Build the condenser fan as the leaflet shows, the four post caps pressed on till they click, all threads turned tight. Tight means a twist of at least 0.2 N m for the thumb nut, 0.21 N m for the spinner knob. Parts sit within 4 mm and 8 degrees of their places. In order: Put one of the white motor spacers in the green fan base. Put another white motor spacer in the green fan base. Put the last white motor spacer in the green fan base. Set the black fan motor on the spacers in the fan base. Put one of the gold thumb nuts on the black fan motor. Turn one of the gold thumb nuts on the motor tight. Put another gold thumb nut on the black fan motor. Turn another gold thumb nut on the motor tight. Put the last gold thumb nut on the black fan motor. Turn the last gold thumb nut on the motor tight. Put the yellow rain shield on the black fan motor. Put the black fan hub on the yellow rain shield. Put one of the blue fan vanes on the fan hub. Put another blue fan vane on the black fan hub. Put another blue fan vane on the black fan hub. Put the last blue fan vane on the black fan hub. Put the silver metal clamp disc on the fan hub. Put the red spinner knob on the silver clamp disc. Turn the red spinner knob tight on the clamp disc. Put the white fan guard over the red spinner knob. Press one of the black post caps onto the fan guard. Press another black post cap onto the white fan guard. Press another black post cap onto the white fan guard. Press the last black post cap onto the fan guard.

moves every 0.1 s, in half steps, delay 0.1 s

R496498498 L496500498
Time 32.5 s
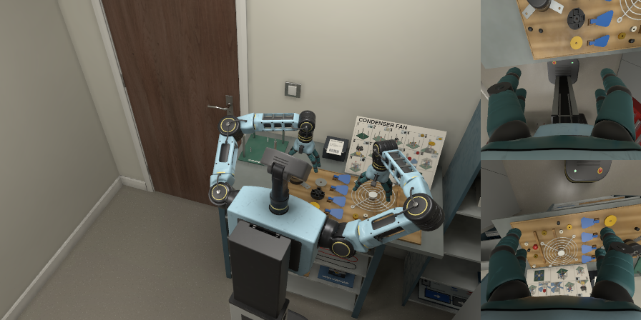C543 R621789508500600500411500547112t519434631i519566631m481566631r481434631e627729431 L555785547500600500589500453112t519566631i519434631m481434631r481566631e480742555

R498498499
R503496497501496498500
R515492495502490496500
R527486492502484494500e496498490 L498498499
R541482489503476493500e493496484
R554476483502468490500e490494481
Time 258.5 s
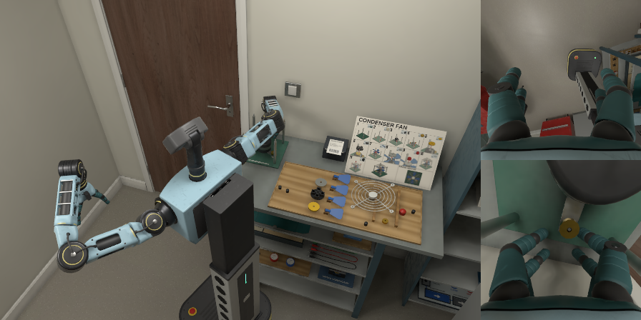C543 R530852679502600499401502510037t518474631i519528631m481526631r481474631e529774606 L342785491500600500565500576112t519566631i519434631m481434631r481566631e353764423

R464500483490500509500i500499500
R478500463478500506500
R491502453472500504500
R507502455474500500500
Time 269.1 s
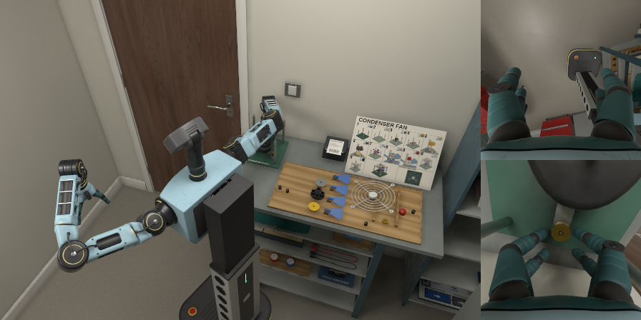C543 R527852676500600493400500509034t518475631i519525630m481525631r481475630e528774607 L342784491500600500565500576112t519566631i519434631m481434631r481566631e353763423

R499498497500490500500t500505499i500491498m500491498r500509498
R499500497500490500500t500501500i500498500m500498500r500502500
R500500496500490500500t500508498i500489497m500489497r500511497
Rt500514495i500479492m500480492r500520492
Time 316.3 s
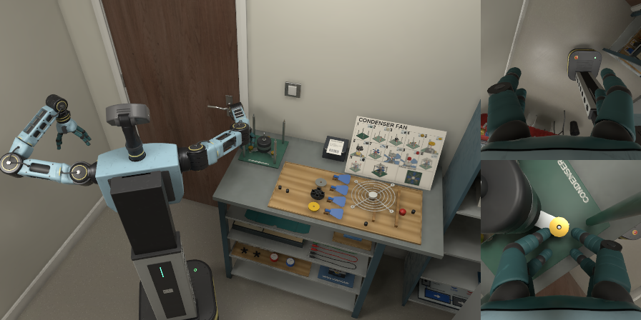C543 R496854656524591465417500444028t519479631i519522631m481523631r481478631e488786601 L295785593500600500599500517112t519566631i519434631m481434631r481566631e259763534

R503498477
R521498470
R527500470
R527500481
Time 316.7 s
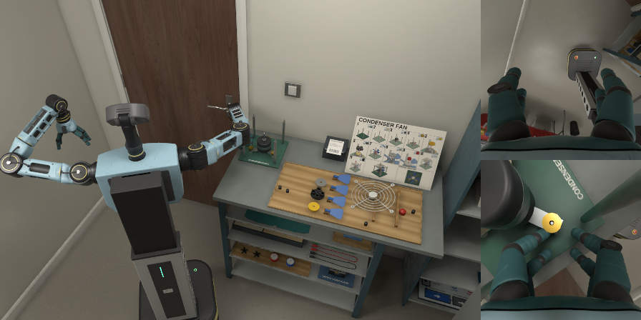C543 R496853654524591466418500443032t518475632i519522631m481523631r481478631e491786598 L294785593500600500599500517112t519566631i519434631m481434631r481566631e259764534

R519500495
R503498514t500505499
R487498527t500504499
R483500526t500502499
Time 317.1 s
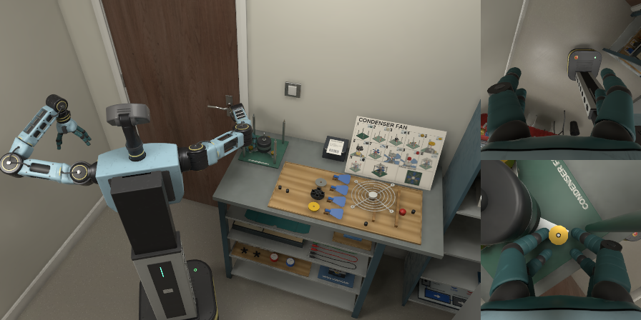C543 R499854654524591465418500443029t519478631i519522631m481523631r481478631e489786599 L295784592500600500599500517112t519566631i519434631m481434631r481566631e259763534

Rt500499500
hold
hold
hold
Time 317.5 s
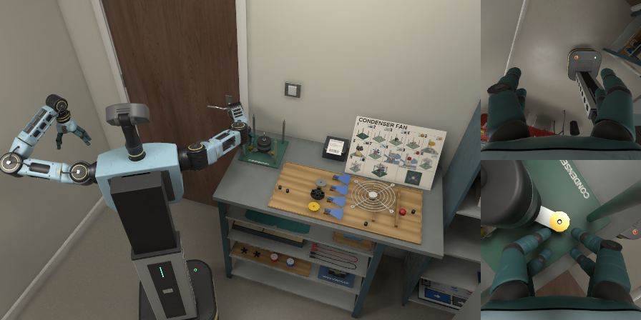C543 R497854657524591465418500443029t519478631i519522631m481523631r481478631e487786601 L295785593500600500599500517112t519566631i519434631m481434631r481566631e259764534

hold
R486498497
R477498493
R485498485
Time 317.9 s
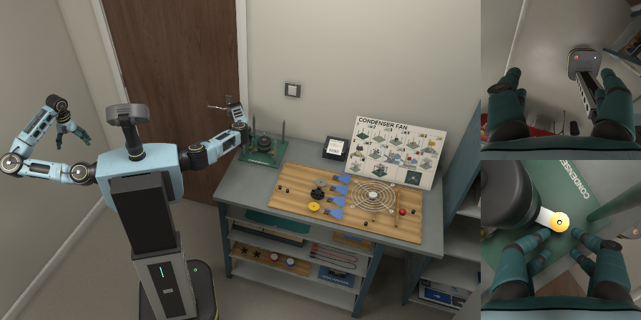C543 R496854657524591465417500443029t519477631i519522631m481523631r481478631e488786601 L295785593500600500599500517112t519566631i519434631m481434631r481566631e259763534

R504498476
R518498471
R527500470
R527500481
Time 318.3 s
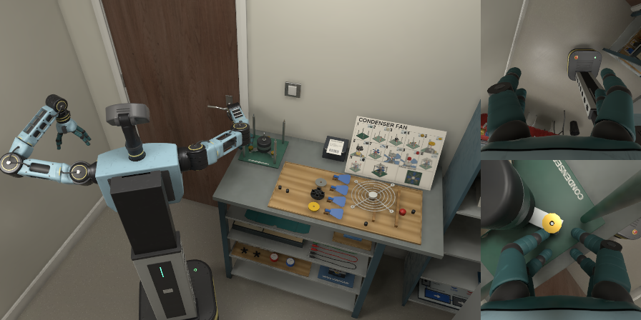C543 R496853654524591466418500443032t518474631i519522631m481523631r481478631e491786598 L294785593500600500599500517112t519566631i519434631m481434631r481566631e259764534

R519500497t501504499
R502498516t501505499
R485498526
R471500523
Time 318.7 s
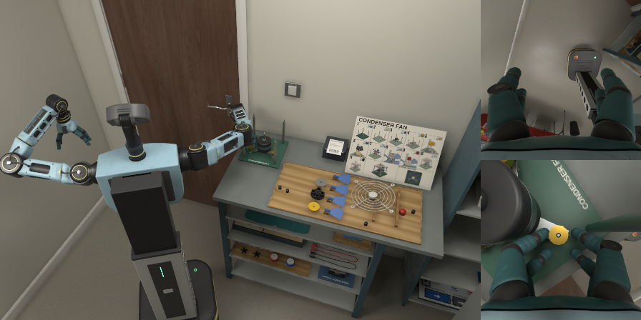C543 R499854654524591465417500443029t519478631i519522631m481523631r481478631e489786599 L295784592500600500599500517112t519566631i519434631m481434631r481566631e259763534

R468500509t500500501
R482498491e504492502
R503498477t500499500
R518498471
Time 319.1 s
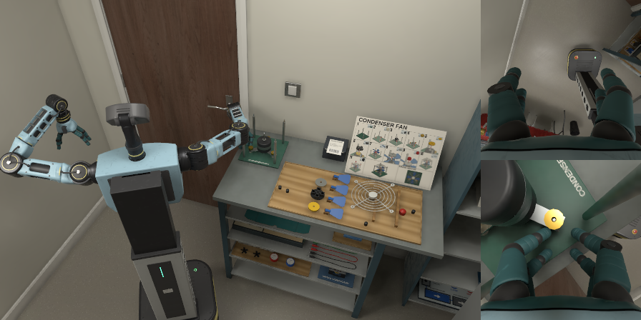C543 R494854656524591465418500443028t519478631i519522631m481523631r481478631e489785600 L294785593500600500599500517112t519566631i519434631m481434631r481566631e259764534

R527498470
R525498480
R519498495
R503498514t500505499
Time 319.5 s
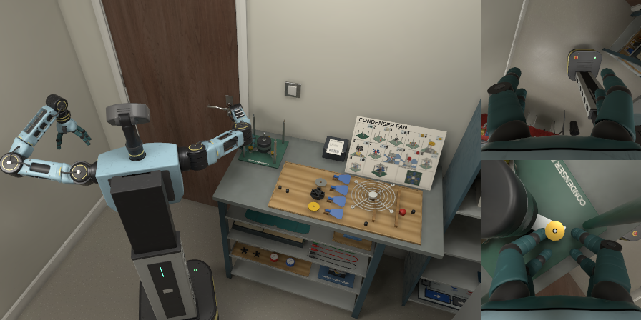C543 R498854653524591466418500443032t519475631i519522631m481523631r481478631e492785597 L295785593500600500599500517112t519566631i519434631m481434631r481566631e259764534

R485498526
R471500523t500502500
R468500509t500500501
R484498491
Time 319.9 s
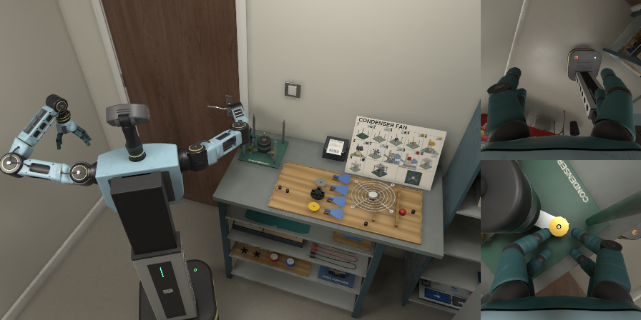C543 R496854656524591465417500444028t519479631i519522631m481523631r481478631e488786601 L294785593500600500599500517112t519566631i519434631m481434631r481566631e259764534

R503498477t500499500
R518498471
R527500470
R525500480
